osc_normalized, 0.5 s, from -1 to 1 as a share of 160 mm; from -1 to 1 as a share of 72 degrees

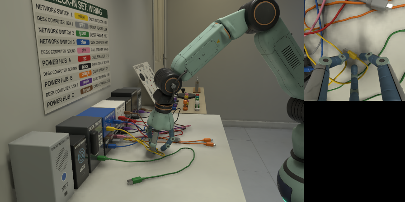R 495 94 25, 18 -14 -97, -77 60 -23, 30, tips 0 -23 147, 20 11 147, -20 12 146. Base. Camera 354 903 381, 18 -96 -22, -98 -19 -1

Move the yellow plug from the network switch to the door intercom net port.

[-0.035, -0.038, -0.016, 0.000, 0.000, 0.000, 0.57, 0.000, 0.000, 0.000, 0.000, 0.000, 0.000, 0.000, 0.000, 0.000, 0.000, 0.000, 0.000]
